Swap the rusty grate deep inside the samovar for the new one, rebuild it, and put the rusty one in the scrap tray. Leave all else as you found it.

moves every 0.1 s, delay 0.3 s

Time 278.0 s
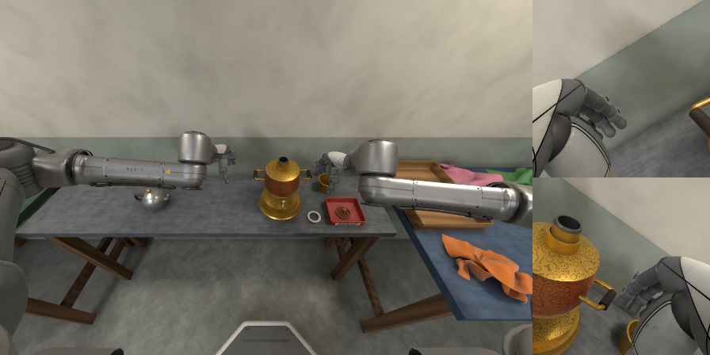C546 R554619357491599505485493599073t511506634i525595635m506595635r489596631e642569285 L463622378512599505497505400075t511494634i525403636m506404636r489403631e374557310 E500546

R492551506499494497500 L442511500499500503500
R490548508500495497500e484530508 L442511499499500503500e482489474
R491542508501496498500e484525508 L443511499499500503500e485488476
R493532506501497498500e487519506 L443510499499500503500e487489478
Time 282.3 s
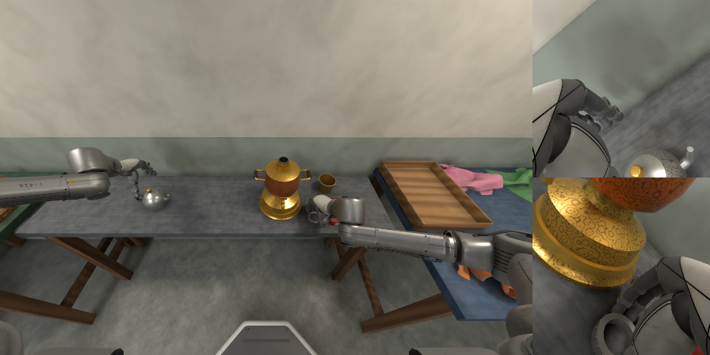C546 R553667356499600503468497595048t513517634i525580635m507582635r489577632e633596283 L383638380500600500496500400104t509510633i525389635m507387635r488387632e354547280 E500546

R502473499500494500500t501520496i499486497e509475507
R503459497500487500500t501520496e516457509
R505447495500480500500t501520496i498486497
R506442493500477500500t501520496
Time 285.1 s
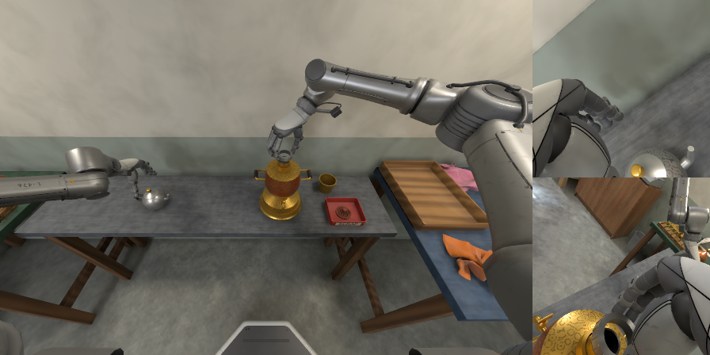C546 R520600377497600499408497461046t513519634i525580635m507582635r489575631e601542326 L383638379500600500496500400104t509510633i525389635m507387635r488387632e354546279 E500546

R501510499t500520496
R501510499t500520496
R501509499500503501500t500520496
R501505499501523500500t500520496e517493491
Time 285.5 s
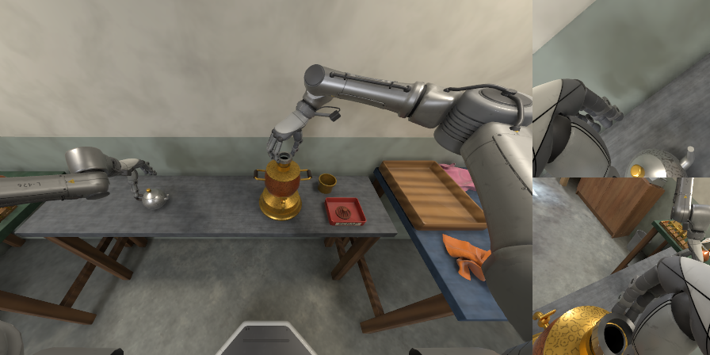C546 R519604377497600500408498460046t513519634i525580635m507582635r489575631e601544326 L383638380500600500496500400104t509510633i525389635m507387635r488387632e354546280 E500546

R501501500501544499500t499520496e529478484 Le502498504
R501500500501548500500t499520496e526470483
R502500500501542501500t499519496e514463487
R502501500501537501500t499520496
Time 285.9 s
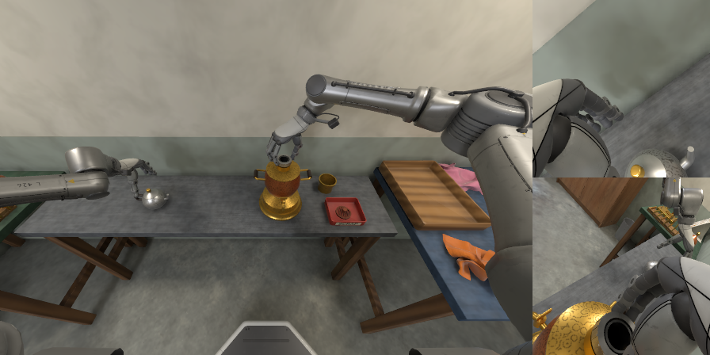C546 R519606377499600501401499489046t513519634i526580635m507582635r489575631e607541323 L383638380500600500496500400104t509510633i525389635m507387635r488387632e355546280 E500546

R501501500501535501500t499519496e507486493
R501501499501535501500t499520496e510512496
R501501499500536501500t499520496m500493498
R501501500500541500500t499520496
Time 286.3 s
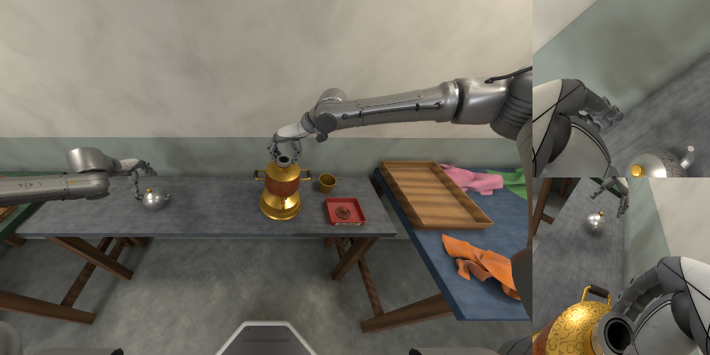C546 R519607378499600502410498543046t513519634i526580635m507582635r489575631e612530319 L383638380500600500496500400104t509510633i525389635m507387635r488387632e355546281 E500546

R501501500501549500500t499520496
R501500500502556500500t499520496
R501500501501559500500t499520496e463514522
R502500501501560500500t499520496
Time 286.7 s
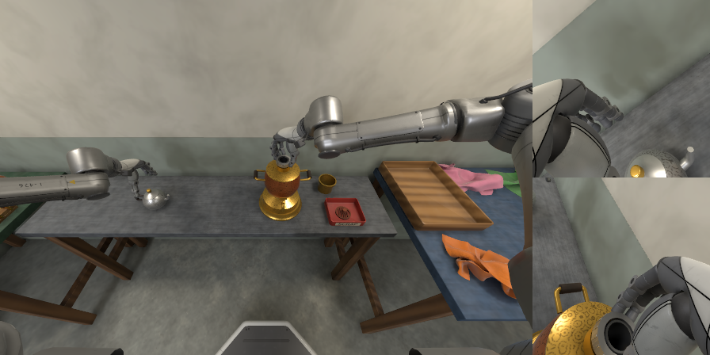C546 R519607377500600502440498580046t513519634i526580635m507582635r489575631e614537319 L383638380500600500496500400104t509510633i525389635m507387635r488387632e355546280 E500546

R502500501501560499500t499520496e447505524
R502500501500560499500t499521496e441502522
R502501500500560499500t499521496i498487498e438482518
R502501500500560498500t499521496i498488498e436463512
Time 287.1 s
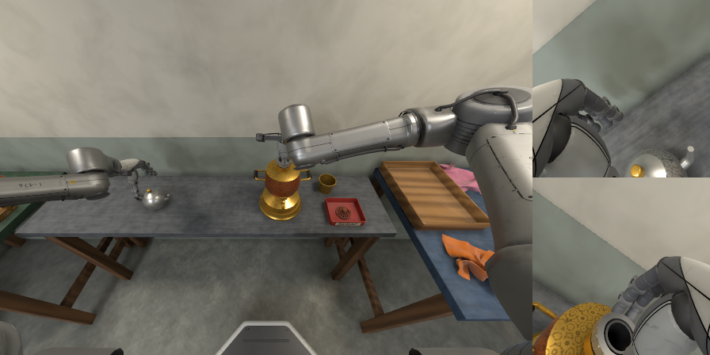C546 R519607378501600502518497598046t513519634i526579635m507582635r489575631e602543326 L383638380500600500496500400104t509510633i525389635m506387635r488387632e355546280 E500546

R503500499500559498500t499521496e432454506
R502500499500549498500t499521496e443464501
R502500499500527499500t499521496
Rt499521496
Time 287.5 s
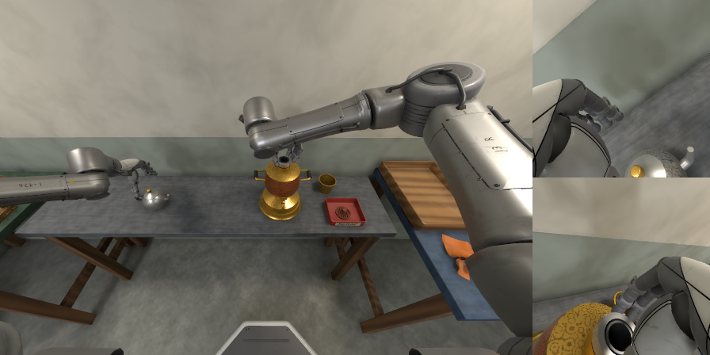C546 R519607378503600500590498543046t513518634i525579636m507581635r489575631e573531334 L383638380500600500496500400104t509510633i525389635m507387635r488387632e355546280 E500546

R502500499500501500500t499520496
Rt499521496
Rt499521496
R501499499500500500500t499521496
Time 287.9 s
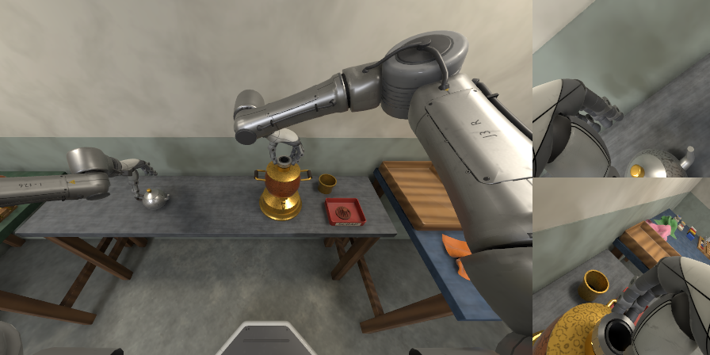C546 R519607378503600499598497520046t513518634i525579636m507581635r489575631e566527334 L383638380500600500496500400104t509510633i525389635m507387635r488387632e355546280 E500546

Rt499521496
Rt499521496
Rt499521496
Rt499521496
Rt499521496
Rt499521496
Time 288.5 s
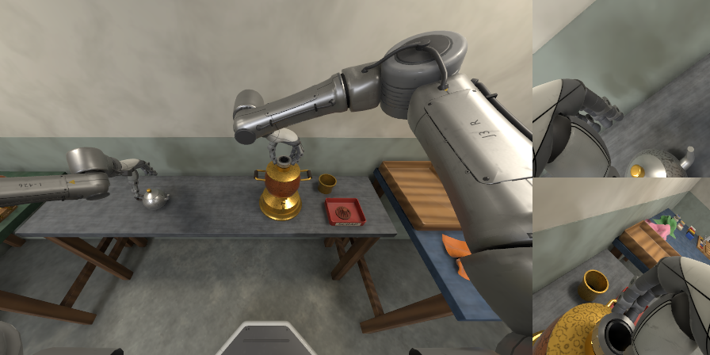C546 R519607378503600499598497520046t513518634i525579636m507582635r489575631e566527334 L383638380500600500496500400104t509510633i525389635m507387635r488387632e355546280 E500546

Rt499521496
Rt499516497i499490498m500495499
Rt499505500i500497500m500498500e496499500
R502500499500499500500t500499500i500501500m500501500e494497500
Rr500501500e495498500
R501500498500496500500i500501500m500501500r500502500e497496499
R500500498500477502500t500500499i500501500m500501500e511490497
R500500497500456503500t500498500i500503500m500503500r500504500
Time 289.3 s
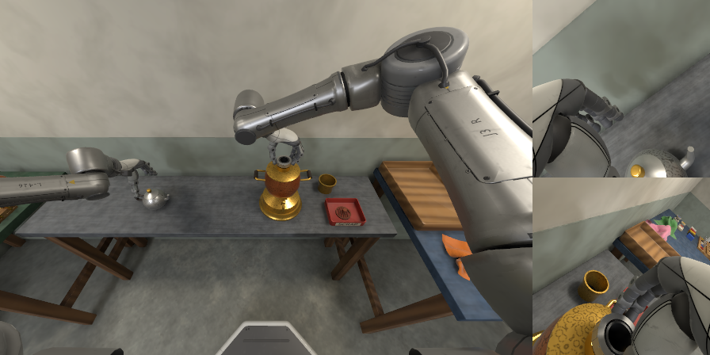C546 R519607378503600499598497521050t513516634i525580636m507582635r489575631e565525334 L383639380500600500496500400104t509510633i525389635m506387635r488387632e355546280 E500546

R501499496500444503500t499494500i500509500m500507500r500508500
R501499496500441502500i499511499m500508499r500512500
R501499497500441501500t500497500i499507499m500505500r500511500
R501500497500441501500i500501500m500501500e554504485
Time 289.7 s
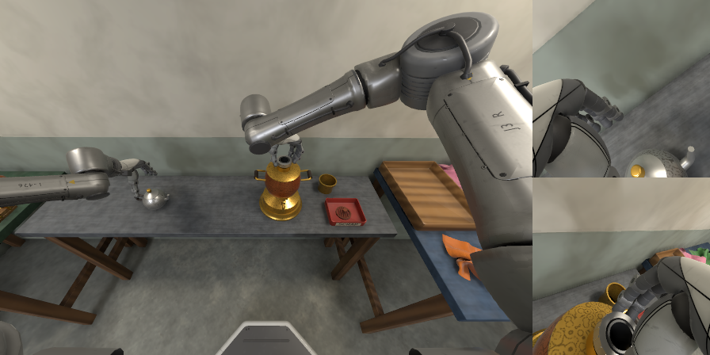C546 R519608378501600500582499558053t513515634i525583636m507585635r489578632e571522332 L383639380500600500495500400104t509510633i525389635m506387635r488387632e355546280 E500546

R502499497500441501500t500501500
R503499497500440501500e547502480
R504499498500440501500i500499500
R503499499500444501500e516482486
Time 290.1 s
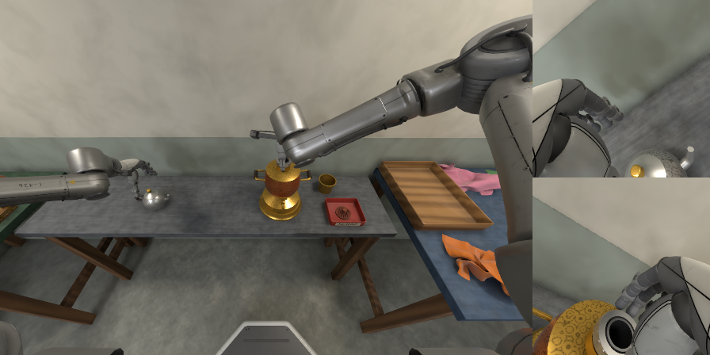C546 R519608377501600499502501600064t512511634i525591636m507591635r489590632e597522325 L383639380500600500495500400104t509510633i525389635m507387635r488387632e355546280 E500546

R502498500500459502500
R501497500500476502500
R501498499500486501500
R502499499500488500500
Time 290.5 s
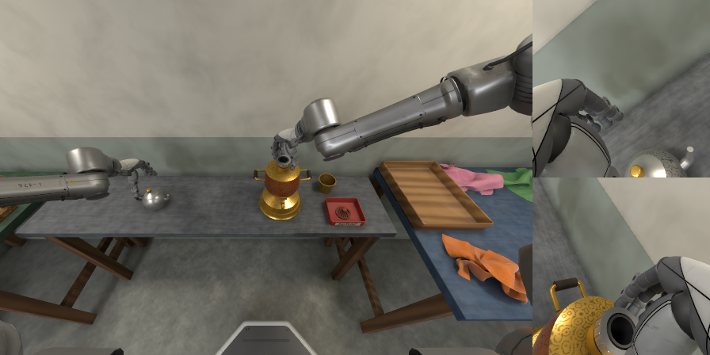C546 R519608377501600500433501574062t512512634i525590636m507590635r489591632e605516319 L383639380500600500496500400104t509510633i525389635m507387635r488387632e354546280 E500546

R502499499500488500500
R501499499500488501500e471473501
R498501497499488501500
R500500499500489500500e433456500
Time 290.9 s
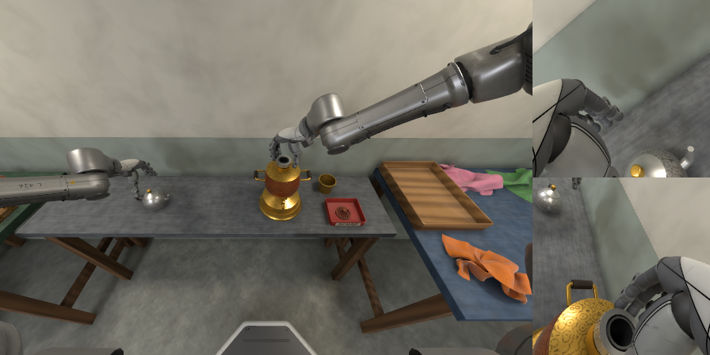C546 R520608377501600500421501562062t512512634i525590636m507590635r489591632e602512318 L383639380500600500496500400104t509510633i525389635m506387635r488387632e355546280 E500546

R501495503502489500500e454474500
R502496501501486500500e486499503
R504501497500479500500e500514508
R506503497499472499500e498519512
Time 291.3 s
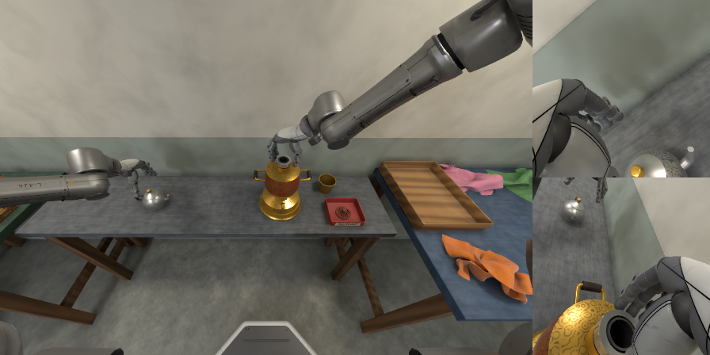C546 R519608377500600500412500548062t512512634i525590636m507590635r489591632e586498318 L383639380500600500496500400104t509510633i525389635m507387635r488387632e355546280 E500546

R503501498499469499500e493519513
R500501498499463499500e491526516
R498500498499453500500e491540521
R502501499499458500500e493542520
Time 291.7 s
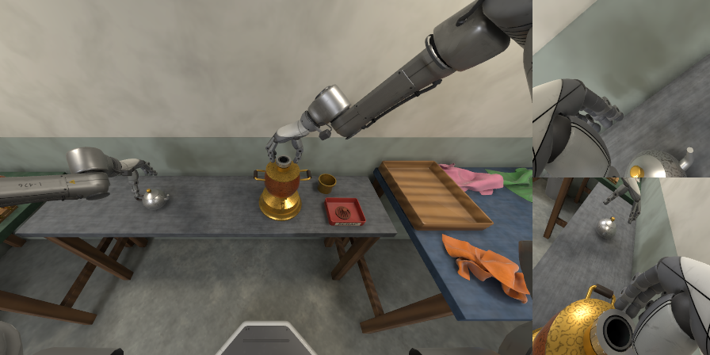C546 R520607377500600501401500511062t512512634i525590636m507590635r489591632e582501321 L383638380500600500496500400104t509510633i525389635m506387635r488387632e354546280 E500546

R504502500499477500500
R503501499499493500500
R501499498
hold
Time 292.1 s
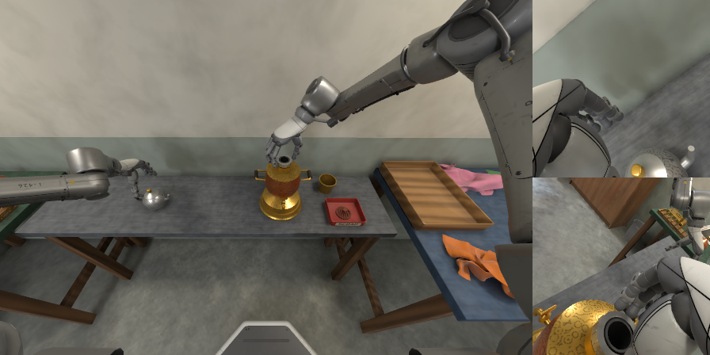C546 R520607377500600501408501462062t512512634i525590636m507590635r489591632e581511326 L383638380500600500496500400104t509510633i525389635m507387635r488387632e355546280 E500546

hold
hold
hold
R500500499
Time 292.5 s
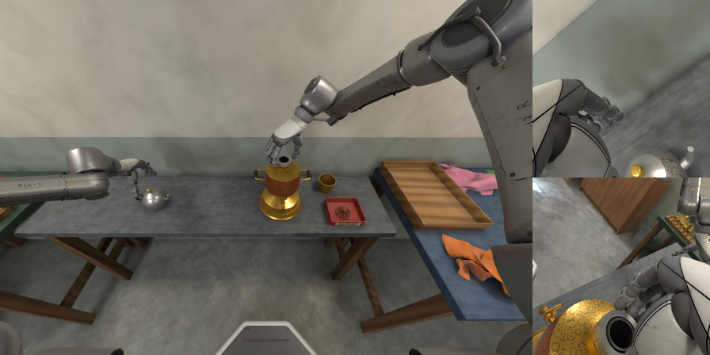C546 R520607377501600500409500460062t512512634i525590636m507590635r489591632e580513327 L383638380500600500496500400104t509510633i525389635m507387635r488387632e355546280 E500546

R500500499
hold
hold
Rt501504500i500497500m500497500r500497500e501506502
